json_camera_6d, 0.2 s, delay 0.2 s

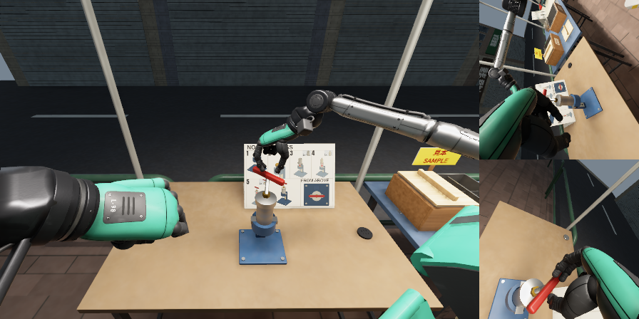R 88 23 594, 2 85 52, -91 -19 35, 27, tips 15 26 124, 24 68 125, 6 68 126, -9 40 65, -21 39 59. L -120 117 323, -12 48 87, -97 14 -21, 11, tips 15 -28 124, 15 -65 125, 6 -43 74, -10 -40 66, -21 -39 60. Base. Head -30 31. Camera 702, 0 -85 -52
{"right": {"position": [0.088, 0.023, 0.594], "rotation": [-0.403, 0.483, -0.778, -0.915, -0.195, 0.353], "gripper": 0.027, "thumb": [0.015, 0.026, 0.124], "index": [0.024, 0.068, 0.125], "middle": [0.006, 0.068, 0.126], "ring": [-0.009, 0.040, 0.065], "little": [-0.021, 0.039, 0.059]}, "left": {"position": [-0.120, 0.117, 0.323], "rotation": [0.223, 0.864, -0.452, -0.967, 0.140, -0.211], "gripper": 0.011, "thumb": [0.015, -0.028, 0.124], "index": [0.015, -0.065, 0.125], "middle": [0.006, -0.043, 0.074], "ring": [-0.010, -0.040, 0.066], "little": [-0.021, -0.039, 0.060]}, "base": [0.000, 0.000, 0.000], "head": [-0.526, 0.546]}

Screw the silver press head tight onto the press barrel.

{"right": {"position": [0.088, 0.022, 0.594], "rotation": [0.451, 0.464, -0.763, -0.893, 0.245, -0.378], "gripper": 0.027, "thumb": [0.015, 0.026, 0.124], "index": [0.024, 0.067, 0.125], "middle": [0.006, 0.069, 0.126], "ring": [-0.009, 0.040, 0.065], "little": [-0.021, 0.039, 0.060]}, "left": {"position": [-0.120, 0.117, 0.323], "rotation": [0.223, 0.864, -0.452, -0.968, 0.139, -0.211], "gripper": 0.011, "thumb": [0.015, -0.028, 0.124], "index": [0.015, -0.065, 0.125], "middle": [0.007, -0.043, 0.073], "ring": [-0.010, -0.040, 0.065], "little": [-0.021, -0.039, 0.060]}, "base": [0.000, 0.000, 0.000], "head": [-0.526, 0.546]}
